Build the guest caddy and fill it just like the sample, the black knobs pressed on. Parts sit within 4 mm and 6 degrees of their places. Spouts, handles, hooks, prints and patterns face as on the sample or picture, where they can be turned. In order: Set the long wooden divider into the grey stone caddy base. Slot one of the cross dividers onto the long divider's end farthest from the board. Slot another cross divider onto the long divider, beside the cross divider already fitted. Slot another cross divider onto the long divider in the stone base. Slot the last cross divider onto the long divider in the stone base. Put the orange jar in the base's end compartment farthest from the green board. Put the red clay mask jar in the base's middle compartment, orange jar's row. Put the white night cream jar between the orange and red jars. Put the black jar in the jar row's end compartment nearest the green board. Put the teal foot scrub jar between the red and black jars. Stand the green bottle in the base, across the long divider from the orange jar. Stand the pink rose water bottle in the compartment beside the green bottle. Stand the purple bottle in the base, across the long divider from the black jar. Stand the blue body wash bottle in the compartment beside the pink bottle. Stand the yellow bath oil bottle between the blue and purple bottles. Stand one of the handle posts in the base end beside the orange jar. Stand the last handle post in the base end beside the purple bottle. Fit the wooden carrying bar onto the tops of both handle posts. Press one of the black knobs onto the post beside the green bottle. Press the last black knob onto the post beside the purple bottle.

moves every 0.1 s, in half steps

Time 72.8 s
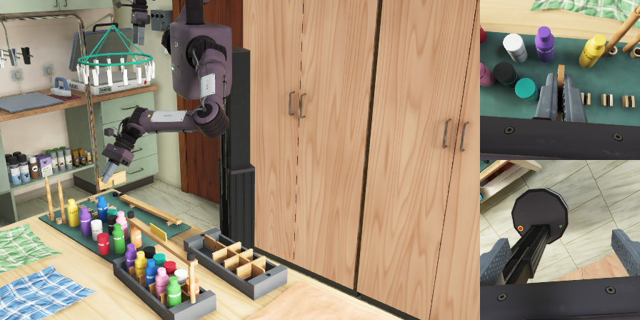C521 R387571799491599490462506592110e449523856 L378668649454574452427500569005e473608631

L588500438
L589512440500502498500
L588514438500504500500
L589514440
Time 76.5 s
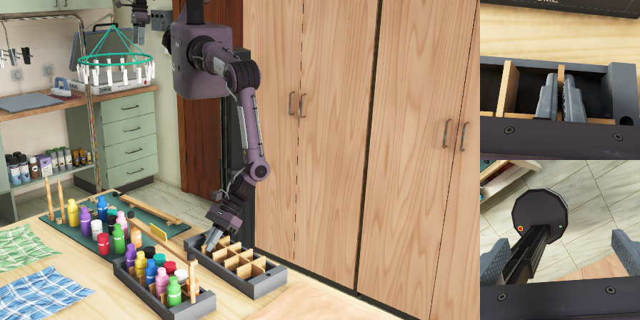C521 R387571798491599490462506592110e449523856 L468699586449574457435500576005e497573625

hold
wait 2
L500502502500500500515
hold
hold
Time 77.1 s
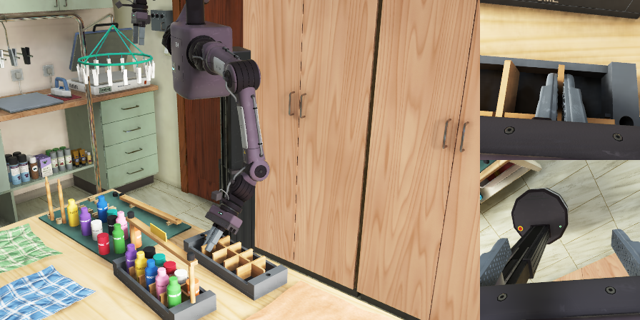C521 R387571799491599490462506592110e449523856 L468699586449574457435500576005e497573625

hold
hold
hold
hold
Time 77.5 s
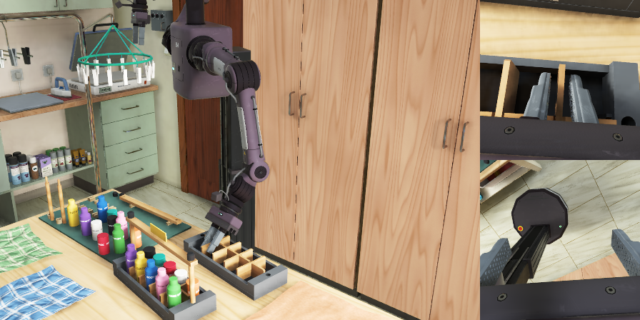C521 R387571798491599490462506592110e449523856 L468699586449574457435500576020e497573625

hold
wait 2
L500498502
hold
L499496504
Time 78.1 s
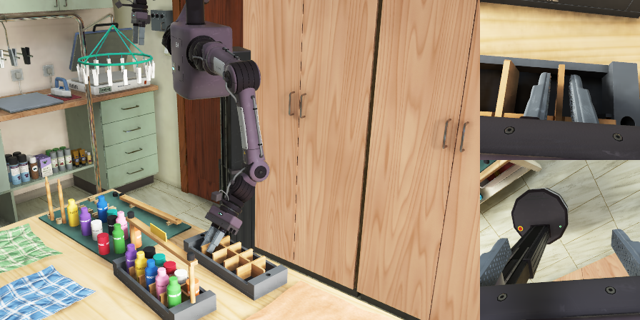C521 R387571798491599490462506592110e449523856 L468699586449574457435500576020e497573625

hold
hold
L500486502
L500474502500500500525
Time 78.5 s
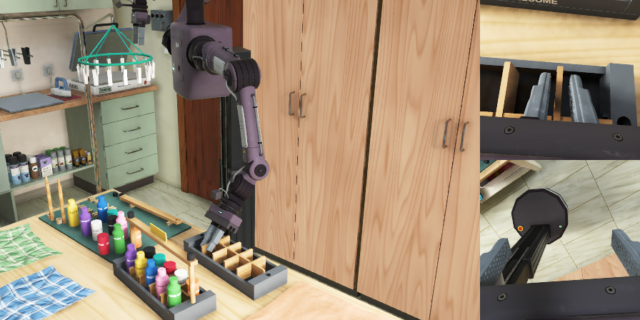C521 R387571798491599490462506592110e449523856 L467697586449574457435500576020e497572625

L497460505
L487450507503498497500
L462456513510496490500
L436468523516492482500
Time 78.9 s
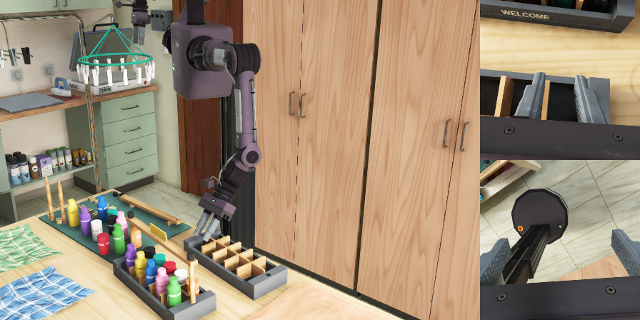C521 R387571799491599490462506592110e449523856 L462688588454579460434500575039e497560625

L419480533520490479500
L412488537523490476500
L410494537525490476500
L412496535525490476500
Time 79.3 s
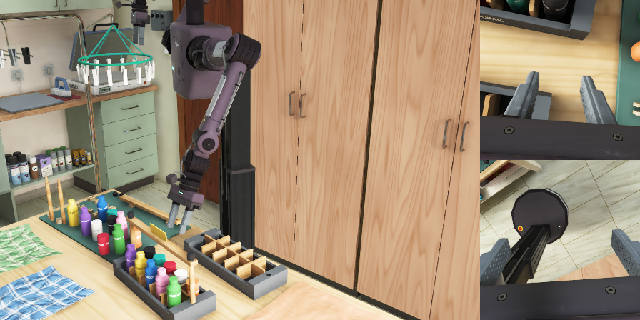C521 R387571799491599490462506592110e449523856 L442686595472592471428499569045e497555626

L414498536525490476500
L414498536525490476500
L416498538525490476500
L418498537526490478500
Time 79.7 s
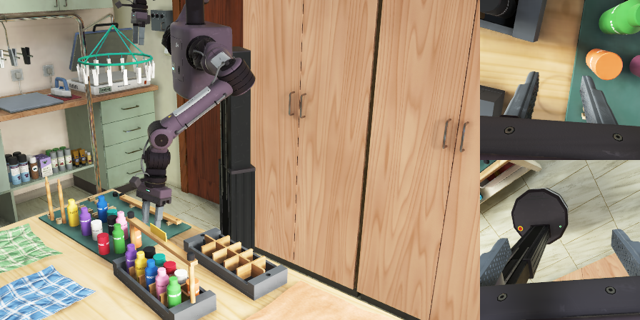C521 R387571798491599490462506592110e449523856 L422686603489599488423499563045e492573623

L430500535522492480500e429596496
L443504530517492484500
L464508521512496489500
L483514514507498494500
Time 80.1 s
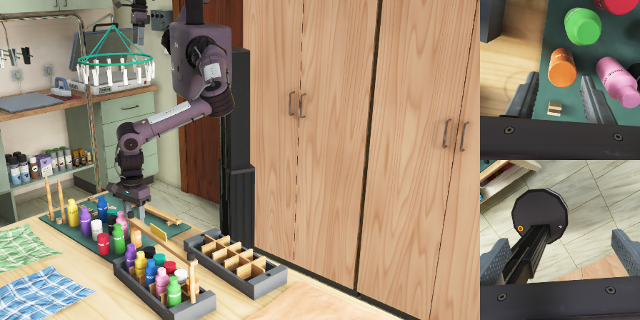C521 R387571798491599490462506592110e449523856 L410687608500600500420500560045e478589623

hold
L503502503
hold
hold
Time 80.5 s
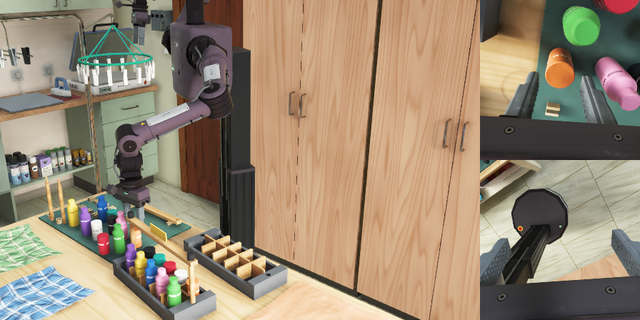C521 R387571799491599490462506592110e449523856 L410688608500600500419500559045e476591623

L500514502
L502530501
L502532501
L502526501
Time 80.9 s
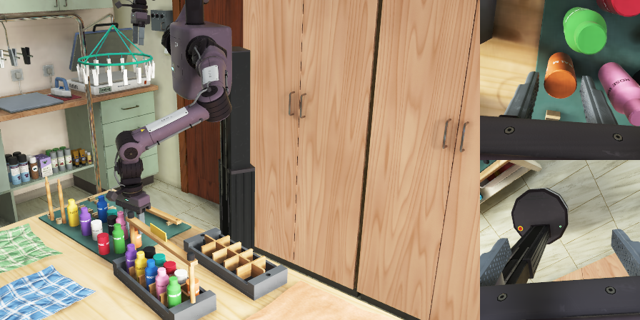C521 R387571798491599490462506592110e449523856 L410694608500600500419500559045e475593624

L503514503
hold
hold
L502498501500500500487
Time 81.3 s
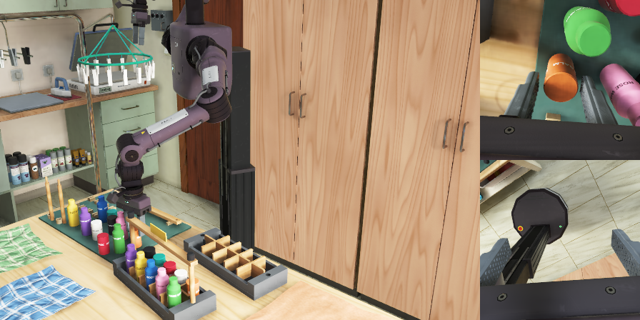C521 R387571799491599490462506592110e449523856 L411695608500600500419500559045e475594624

hold
L500498502
hold
hold
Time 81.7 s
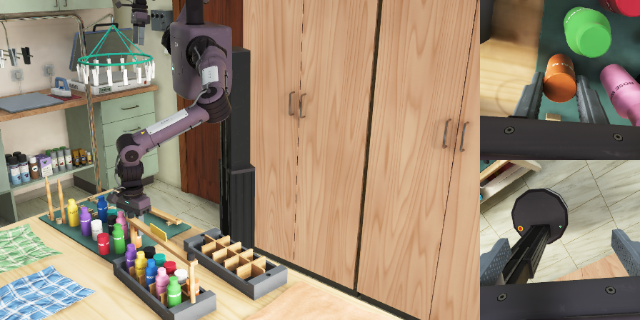C521 R387571799491599490462506592110e449523856 L411696608500600500419500559034e475594624

hold
hold
L500498502500500500497
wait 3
L501486504
L502472501
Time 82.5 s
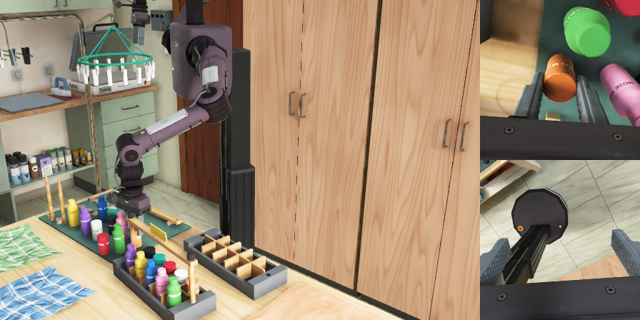C521 R387571798491599490462506592110e449523856 L410695608500600500420500559034e475594624

L510454498498502500500
L521440493500506500500
L545440481500514500500
L567448470500520500500
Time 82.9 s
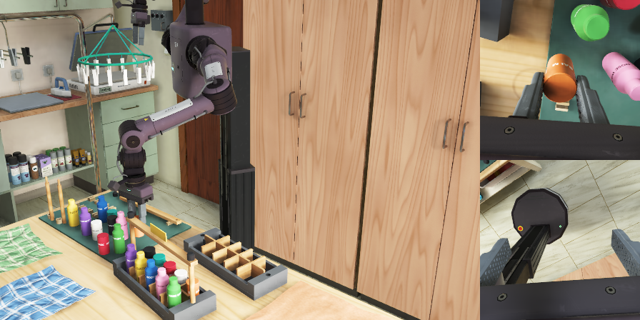C521 R387571799491599490462506592110e449523856 L415683606500600500423500564034e481586622

L584466464500524500500
L591480460500528500500
L593492460500530500500
L591496460500528500500
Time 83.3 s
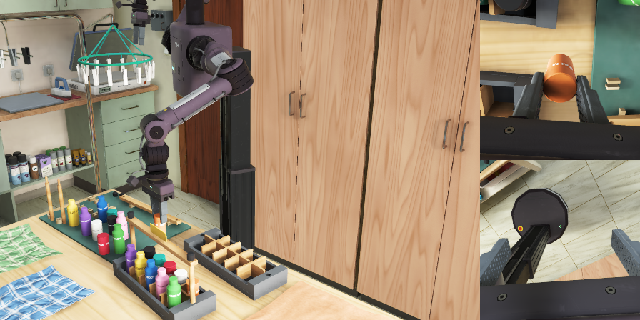C521 R387571798491599490462506592110e449523856 L435679597500600500438500578034e492571623

L593496460500528500500
L593496460500528500500
L593496460500528500500
L595496459500528500500
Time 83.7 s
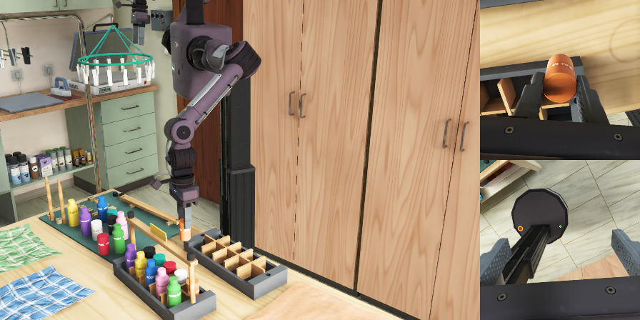C521 R387571798491599490462506592110e449523856 L455679587500600500456500590034e497560625

L595496458500528500500
L593496458498528500500
L593496460498528500500
L593498460500528500500
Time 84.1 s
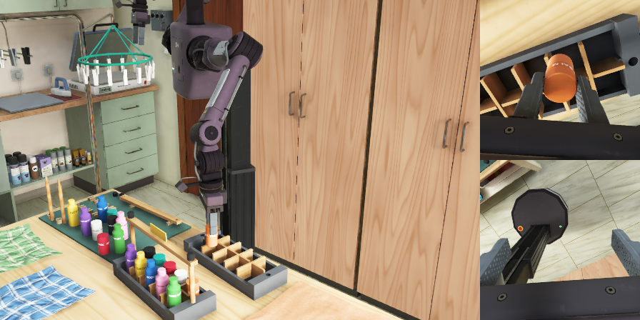C521 R387571798491599490462506592110e449523856 L476678577500600500476500597034e498554626

L593496460500528500500
L593496460500528500500
L593498460500528500500
L588500463498526500500
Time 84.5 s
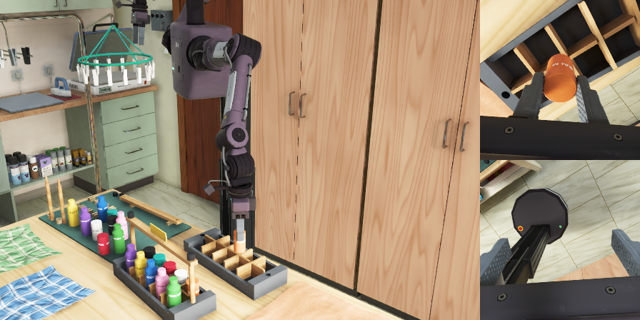C521 R387571798491599490462506592110e449523856 L496678568500600501498499600034e497556626

L579498467498524499500
L564500475500520498500
L543504484500512500500
L525508492500506500500
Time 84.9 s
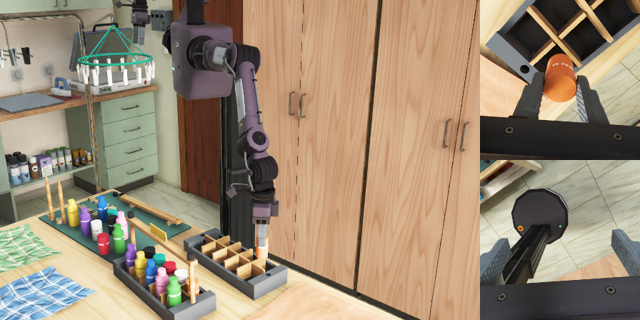C521 R387571798491599490462506592110e449523856 L510679561500600500513500599034e496561625

L510504498
L502500501
L500498502498500500500
hold
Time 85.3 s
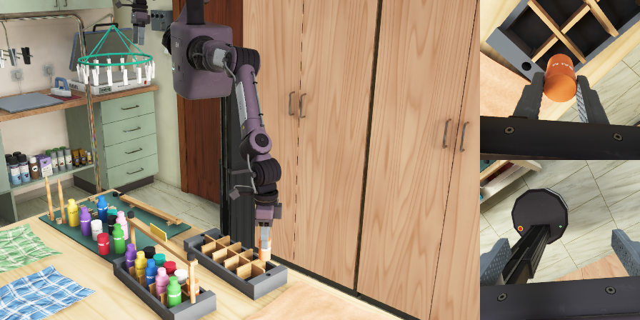C521 R387571798491599490462506592110e449523856 L511680561500600500514500599034e496563625

hold
L502516501
L504536501
L503550503
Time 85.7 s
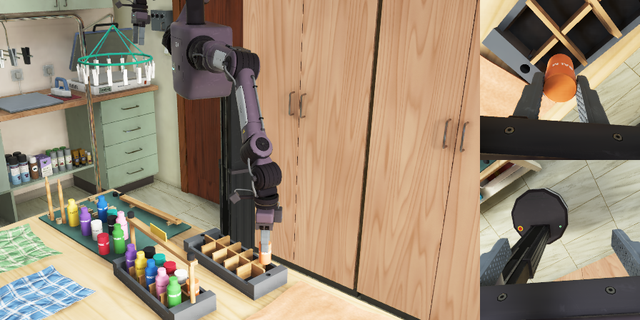C521 R387571799491599490462506592110e449523856 L512684561500600500514500599034e496567624

L502550501
L500542502
L500526502500502498509
L499510502
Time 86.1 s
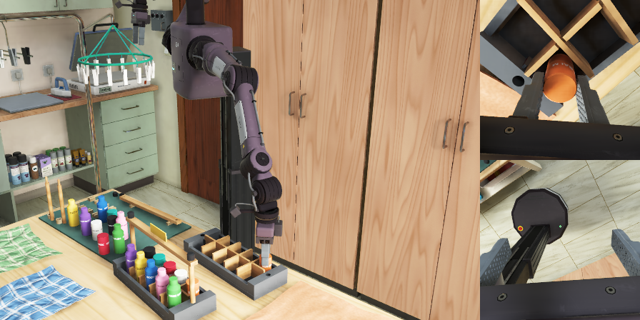C521 R387571798491599490462506592110e449523856 L512693560501600500515500599034e495577624

L501500504498500500500
L501500504
hold
hold
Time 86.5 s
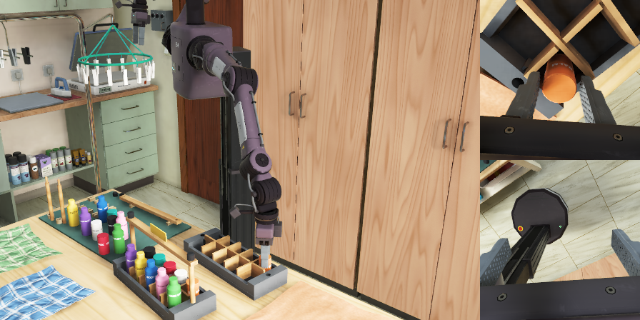C521 R387571799491599490462506592110e449523856 L512694560500600500515500599043e495577624

hold
hold
L501484504
L501470504
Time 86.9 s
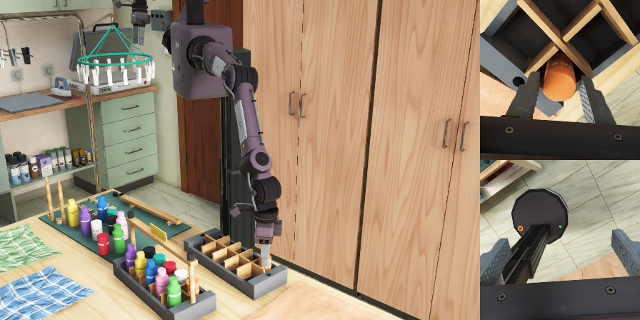C521 R387571798491599490462506592110e449523856 L512691560501600499514501599043e495574624

L495454503498500499500
L485444506493498497500
L465440508481494498500
L445446513473492498500e516408517
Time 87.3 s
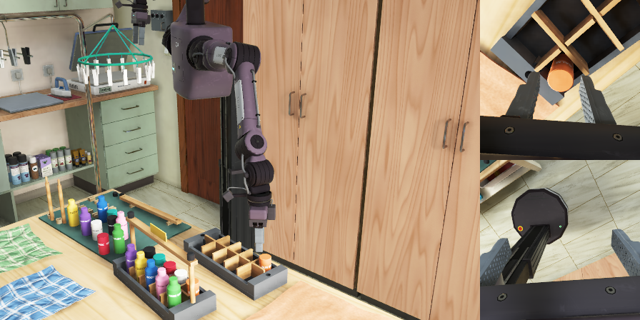C521 R387571798491599490462506592110e449523856 L506681561502599489512510599043e497560625

L434456517469492497500
L430468516467492499500
L428476517466492502500
L424478518466492506500
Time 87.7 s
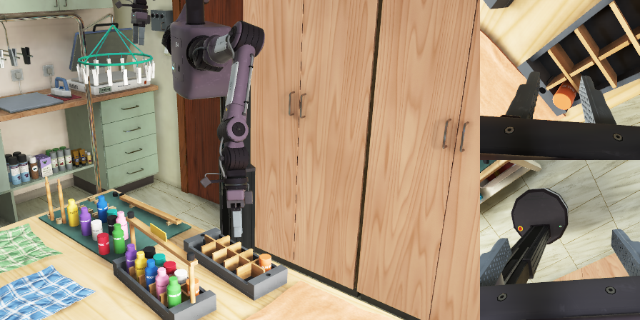C521 R387571799491599490462506592110e449523856 L490674565504594465506535594043e499546629

L420478517467492510500
L418478517468492514500
L415476522471494515500
L407474524473494518500
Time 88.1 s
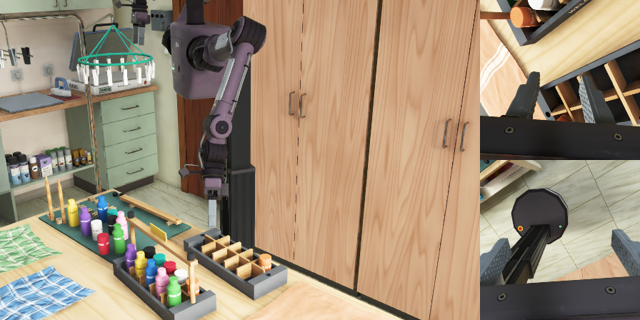C521 R387571798491599490462506592110e449523856 L471669568497583444496556583043e501543631

L403476526479494523500
L402476527484496526500
L400476527492496527500
L399476532498498527500
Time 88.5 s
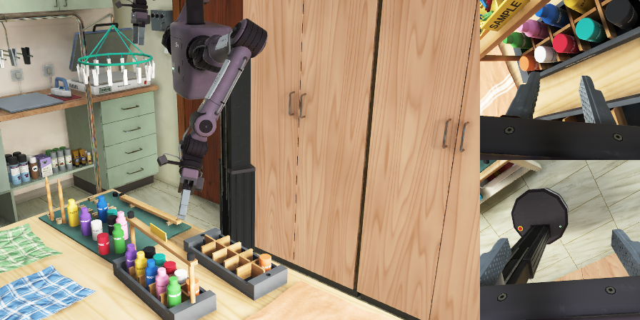C521 R387571798491599490462506592110e449523856 L449664574484575436481561577043e501546630

L399478534506498527500e510522498
L399478536514498524500e507526496
L401480535521498520500
L406482536526496516500
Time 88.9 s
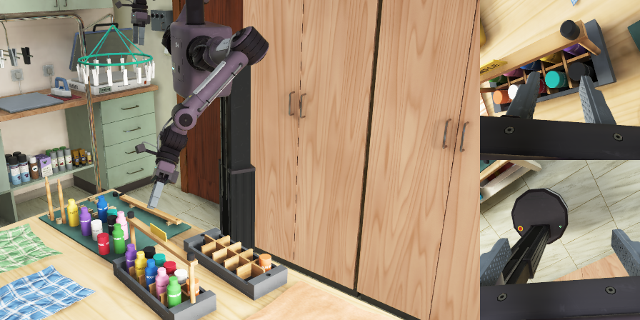C521 R387571799491599490462506592110e449523856 L427660581472579445470547583043e502551629

L410482535529496512500
L414482534530496507500
L417484533533496501500
L423488532534494496500
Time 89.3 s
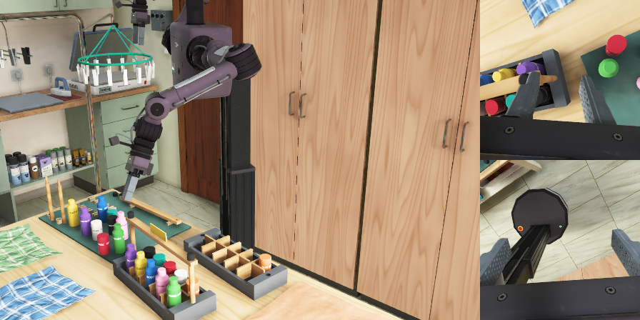C521 R387571798491599490462506592110e449523856 L408657588470589465466525591043e497562625

L428498533534492494500
L432514532531494491500
L435540531530494487500
L443564530525494486500
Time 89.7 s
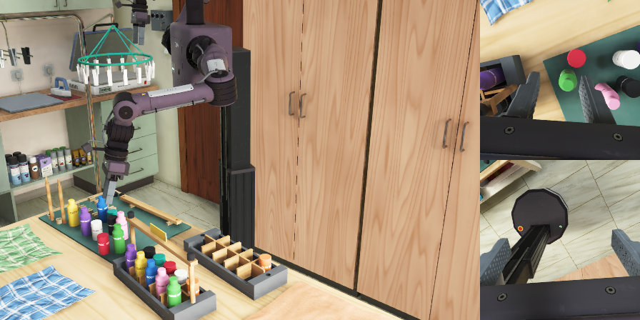C521 R387571798491599490462506592110e449523856 L392663595479597486462505592043e481581621

L460584524518496488500
L475592516510498491500
L490582509505498497500
L499568504
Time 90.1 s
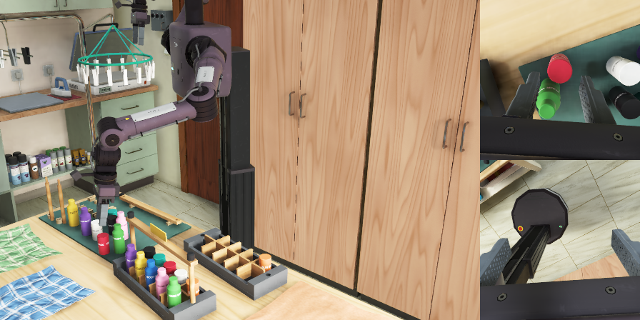C521 R387571798491599490462506592110e449523856 L387682597484599493460500592043e466593624

L501550504
L500532502
L500514502500500500500
hold
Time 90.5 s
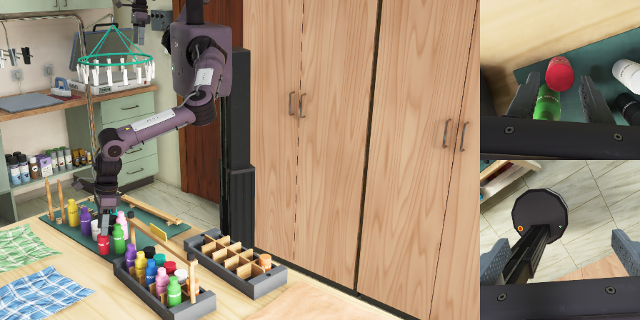C521 R387571799491599490462506592110e449523856 L387688597485599493460500592043e464597625

hold
hold
L502512501
L500528502
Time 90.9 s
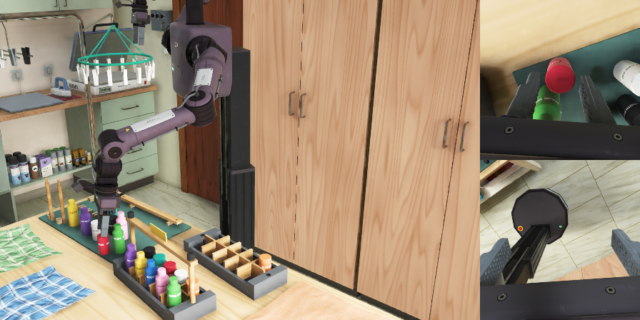C521 R387571799491599490462506592110e449523856 L387690597484599493460500592043e464597625

L500532502
L500524502
L502512501
L501502504
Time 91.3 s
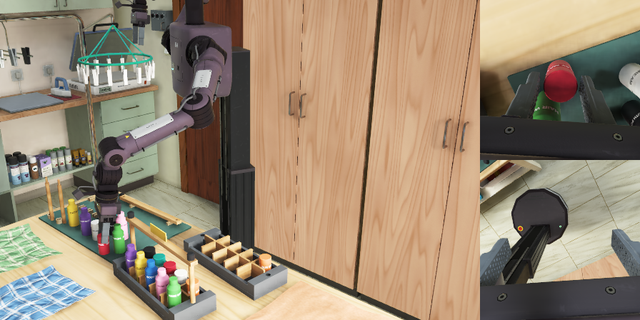C521 R387571798491599490462506592110e449523856 L387695597485599493460500592043e463599626

hold
L502496501498500500489
hold
L500498502
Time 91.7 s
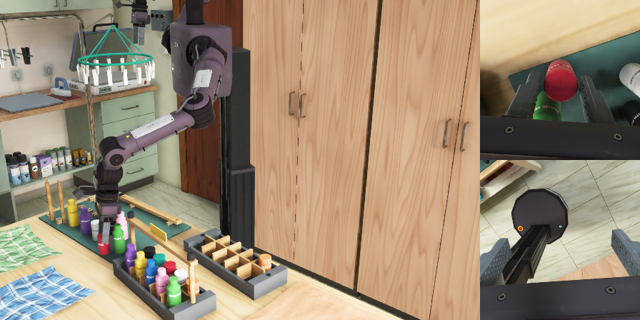C521 R387571799491599490462506592110e449523856 L387695597484598493460500592040e463599626

hold
hold
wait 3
L500486502
L500470502
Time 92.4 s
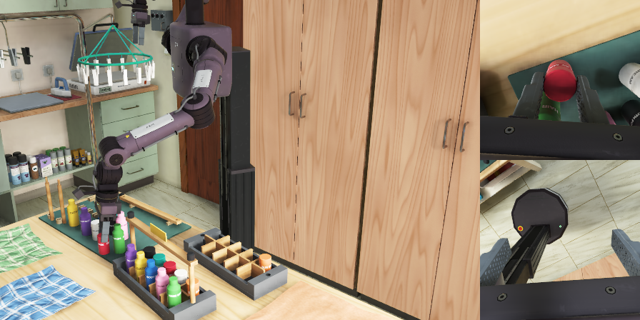C521 R387571798491599490462506592110e449523856 L387694598484599493460500592034e463599626

L502448501500498500500
L507432503
L509416502500498500500
L512406499500496500500
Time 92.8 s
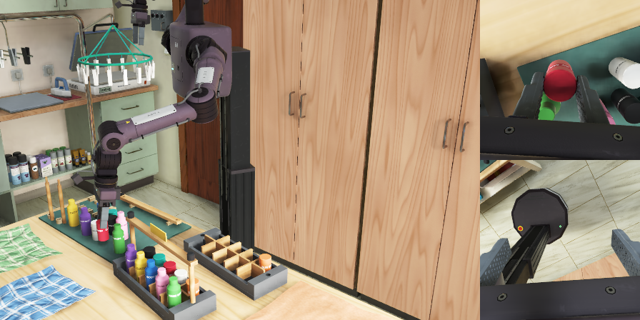C521 R387571798491599490462506592110e449523856 L388680597484598492459500591034e467593624

L520404497500492500500
L530412497500486500500
L548434495502478500500
L564458493502472500500
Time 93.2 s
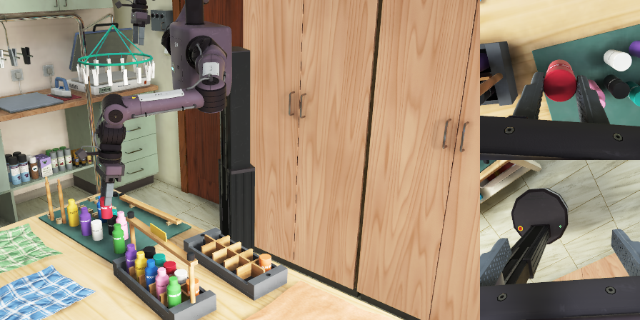C521 R387571799491599490462506592110e449523856 L394662596485598491449500586034e475585621

L574484491500466500500
L580504490500464500500
L580512490500464500500
L580512490500464500500
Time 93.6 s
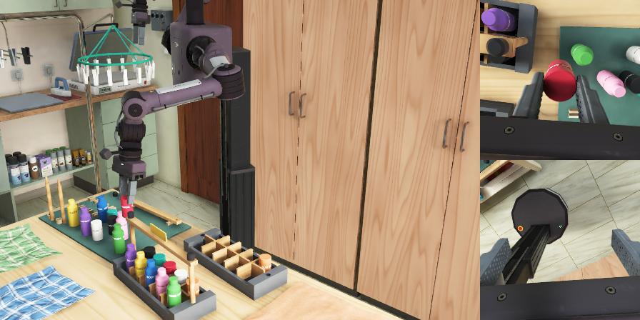C521 R387571798491599490462506592110e449523856 L411662593488598487428500570034e488575622

L580512492500464500500
L580510492500464500500
L580510492500464500500
L582510489500464500500
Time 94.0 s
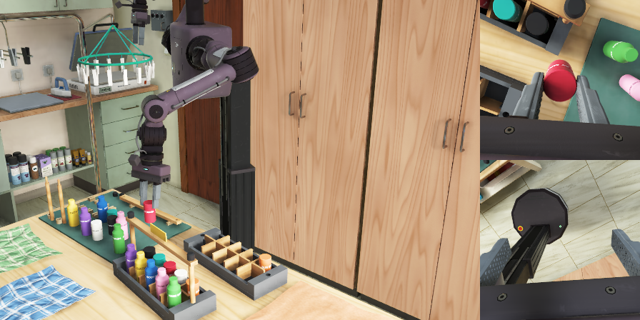C521 R387571798491599490462506592110e449523856 L428664591492598485412500547034e496562625

L582512489500464500500
L580512492500464500500e520466514
L580512492500464500500e522470515
L580510490500464500500
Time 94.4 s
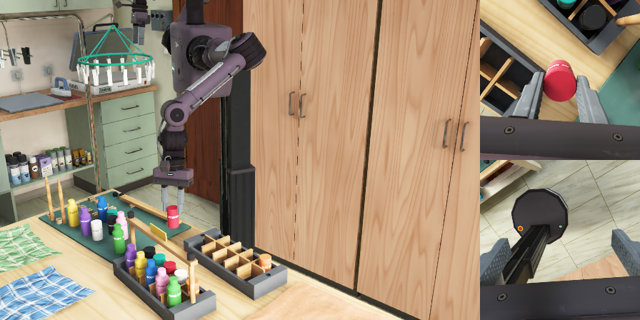C521 R387571798491599490462506592110e449523856 L446668588496599483402500521034e501554628

L580510492500464500500
L582510491500464500500
L582510491500464500500
L580510492500464500500
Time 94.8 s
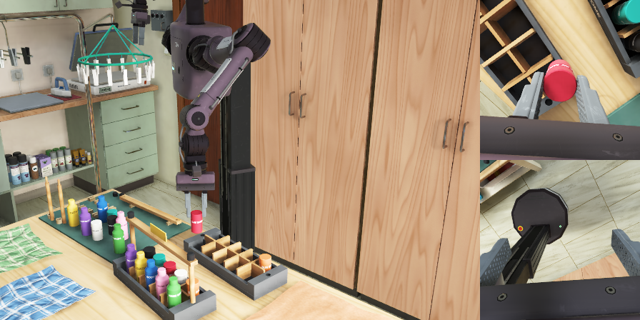C521 R387571798491599490462506592110e449523856 L464670585501599483400500493034e504548631

L580512492500464500500
L580512492500464498500
L578512492500466498500
L574512493498468500500
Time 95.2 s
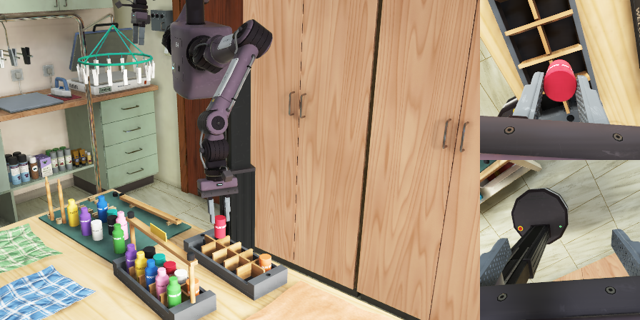C521 R387571798491599490462506592110e449523856 L481674583506599484406500466034e505546632

L566512493498470500500
L554514496500474500500
L534520498500484500500
L518520500500492500500
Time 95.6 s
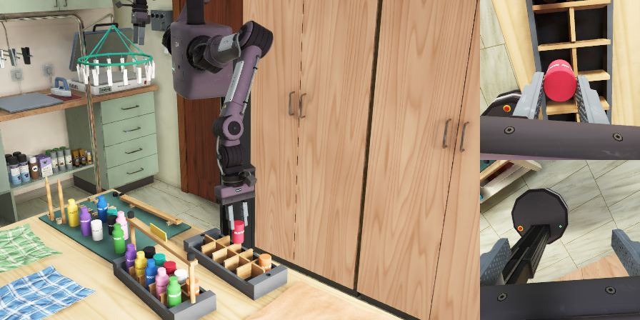C521 R387571799491599490462506592110e449523856 L493678581509599485414500449034e505548631

L507512503
hold
hold
L500496502
L502500501
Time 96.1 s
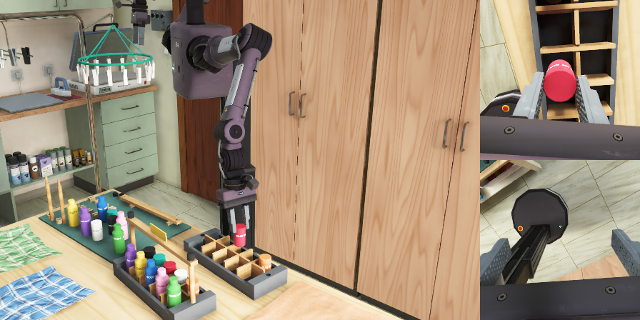C521 R387571799491599490462506592110e449523856 L494679581509599486415500448034e505549631

L502516501
L503534503
L500546502
L500550502
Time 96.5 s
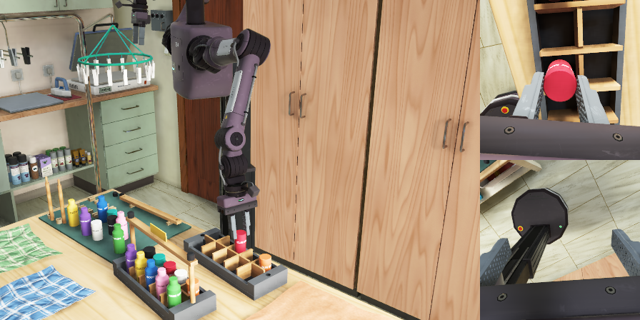C521 R387571799491599490462506592110e449523856 L494686581509599486414500448034e503554629

L500542502
L500526502498500499509
L503510503
hold
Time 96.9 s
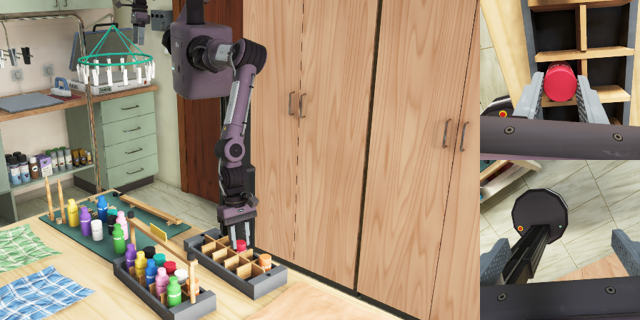C521 R387571798491599490462506592110e449523856 L494693581509598485415500448034e501559627

L501500504
hold
hold
hold
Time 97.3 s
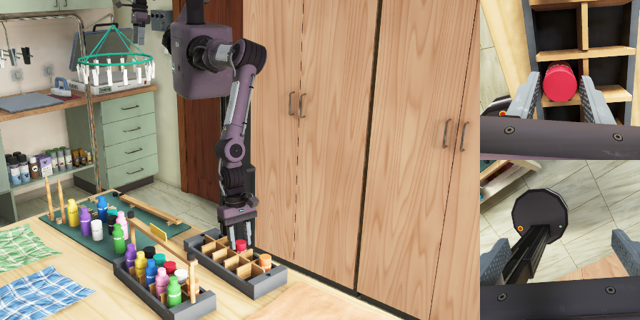C521 R387571798491599490462506592110e449523856 L494693581509598485415500448043e501559627

hold
hold
L500484502
L499470502
